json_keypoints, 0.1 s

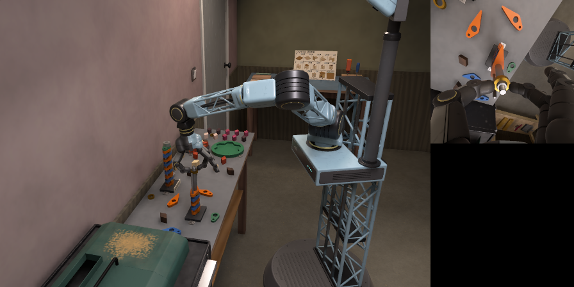R 674 94 232, -12 3 -99, -99 -10 12, 26, tips 0 -26 158, 30 95 176, 0 23 160, -30 94 176. Base. Camera 708 1483 1017, -8 -90 -43, -99 10 -2
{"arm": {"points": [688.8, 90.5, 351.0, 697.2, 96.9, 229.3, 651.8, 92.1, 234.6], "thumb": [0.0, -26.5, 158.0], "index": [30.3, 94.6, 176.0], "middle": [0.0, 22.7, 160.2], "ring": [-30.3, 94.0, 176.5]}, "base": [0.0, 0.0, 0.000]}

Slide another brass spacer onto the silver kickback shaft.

{"arm": {"points": [690.2, 74.4, 331.9, 689.3, 96.4, 213.1, 660.9, 93.0, 216.2], "thumb": [0.0, -17.4, 153.7], "index": [30.3, 95.0, 175.9], "middle": [0.0, 8.6, 152.9], "ring": [-30.3, 94.1, 176.4]}}
